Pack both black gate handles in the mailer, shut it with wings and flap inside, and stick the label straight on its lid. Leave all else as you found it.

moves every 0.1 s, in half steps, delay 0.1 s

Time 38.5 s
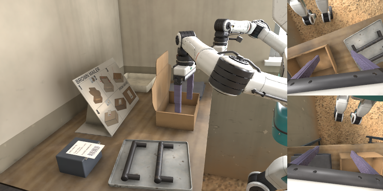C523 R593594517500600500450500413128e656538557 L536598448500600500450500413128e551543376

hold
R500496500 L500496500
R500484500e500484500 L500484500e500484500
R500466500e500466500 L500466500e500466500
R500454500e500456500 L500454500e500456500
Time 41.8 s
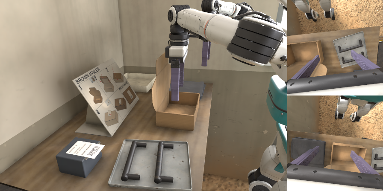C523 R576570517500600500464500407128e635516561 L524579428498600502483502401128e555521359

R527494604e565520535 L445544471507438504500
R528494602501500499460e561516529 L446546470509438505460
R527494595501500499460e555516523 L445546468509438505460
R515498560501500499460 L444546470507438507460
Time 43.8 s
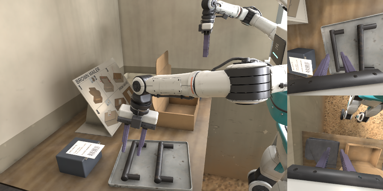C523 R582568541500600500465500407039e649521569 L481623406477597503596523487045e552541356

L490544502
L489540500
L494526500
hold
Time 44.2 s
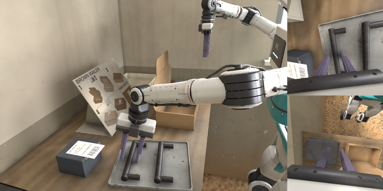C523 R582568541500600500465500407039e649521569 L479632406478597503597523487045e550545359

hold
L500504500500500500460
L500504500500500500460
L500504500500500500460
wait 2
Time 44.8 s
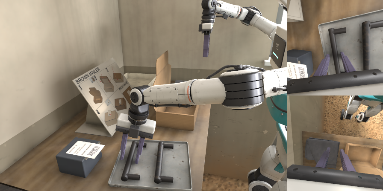C523 R582568541500600500465500407039e649521569 L479632406478597503597523487036e550545359

L500502500500500500475
L501494501
L506458500
L513420498501502501500
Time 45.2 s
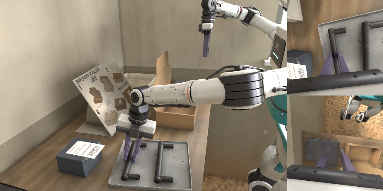C523 R582569541500600500464500407039e649521569 L480632406478597503597522487021e550545359

L539414496502506504500e525454447
L568432491502508507500e534462431
L583444489502510507500e542468427
L586450495503510506500e543480436
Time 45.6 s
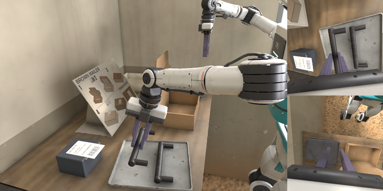C523 R582568541500600500464500407039e649521569 L490615405473596505595527482021e555537349

L583456516502510504500
L575466542502510504500
L559480568500506503500
L545492587500504500500
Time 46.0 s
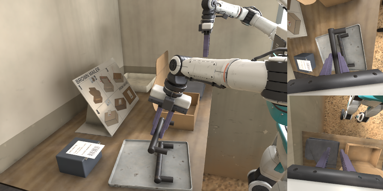C523 R582568541500600500465500407039e649521569 L508606413469595508592532476021e561533340

L535498598500504500500
L535498598
L534496596501502501500e469482572
L534496596503502503500e473480576
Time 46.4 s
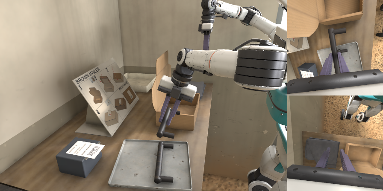C523 R582568541500600500465500407039e649521569 L515606431469595508591532474021e555531352

L534498596503504503500
L534498596
L534498596501502501500
L535498595500502503500
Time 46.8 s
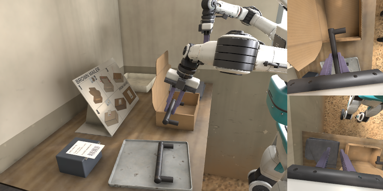C523 R582569541500600500464500407039e649521569 L523606455468594510590533473021e549528375

L535496595500504503500
L534498596501504501500
L534498596
L534496596503502503500e514500589
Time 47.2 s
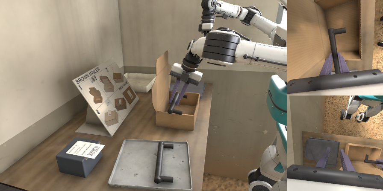C523 R582568541500600500465500407039e649521569 L530606476467594510590534471021e549529395

L535496595502504504500e521498590
L532498589e525502585
L521498554
L508498518
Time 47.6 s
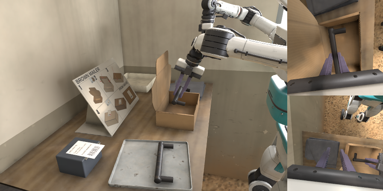C523 R582568541500600500465500407039e649521569 L537606493466593511588536470021e553529410

hold
hold
L480540506
L462582511
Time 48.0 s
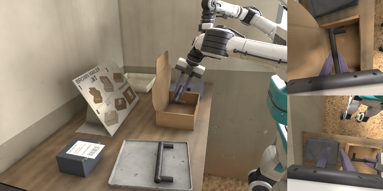C523 R582568541500600500465500406039e649521569 L536606494466593512588536470021e553529412

L454602512
L458596513
L469574510
L480550506501502501512
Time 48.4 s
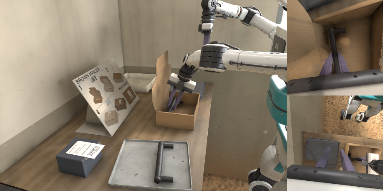C523 R582568541500600500464500407039e649521569 L527627496466594511589535470021e553541416

L489526503
hold
hold
hold
hold
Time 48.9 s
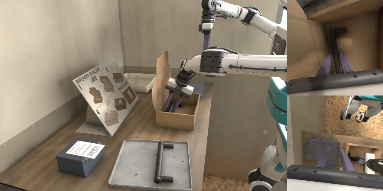C523 R582568541500600500465500407039e649521569 L525632497466593512588536470033e554546418

L518464492
L536424487
L542402484
L542406478499500499511
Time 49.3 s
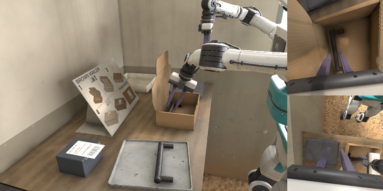C523 R582568541500600500465500407039e649521569 L530621495466593512588536470033e553540415

L521428454
L498454425
L480478406500498500500
L470494399e485484404
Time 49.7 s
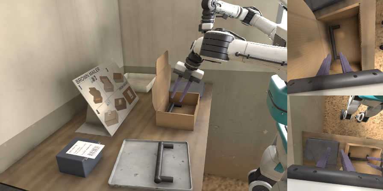C523 R582568541500600500465500407039e649521569 L533607484466593512588536469033e551530405

L466502398e490492404
L466502398e497494402
L466502398
L466502401
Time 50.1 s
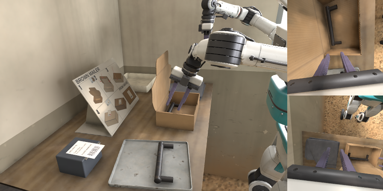C523 R582569541500600500465500407039e649521569 L525607459466593512588537470044e549528377

L466502401
L466502401
L467506399497496494500
L469512398497492489500
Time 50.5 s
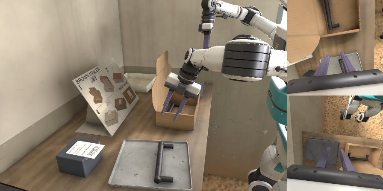C523 R582568541500600500465500407039e649521569 L519608440466593512588536470044e552530361

L470518399495488482500e524510441
L473522399493484478500e521506457
L472522401492482476500
L473528405492482476500
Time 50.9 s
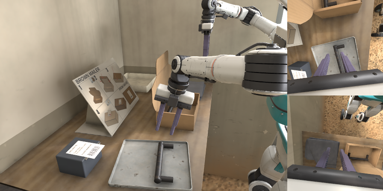C523 R582568541500600500465500407039e649521569 L512612418479598506595522478044e557532347

L476548423495486482500
L481562447495490487500
L490544472
L498516493
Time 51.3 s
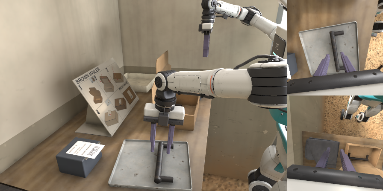C523 R582568541500600500464500407039e649521569 L508622403492600501599509487044e558537344

L500500500500500500500
hold
R500500500
L500504500
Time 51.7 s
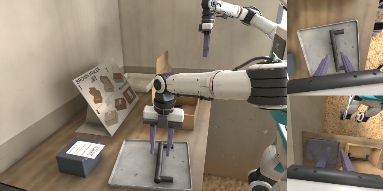C523 R582568541500600500465500407039e649521569 L508623403492600501599508487044e558538344

L499520501
L496538502
L494544500
L496542499
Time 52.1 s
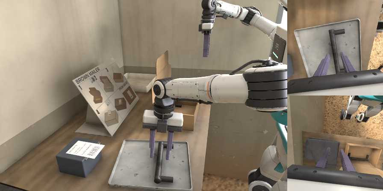C523 R582568541500600500465500407039e649521569 L507630403492600501599508487044e557540346

L497526500
hold
hold
L500500500501500501460
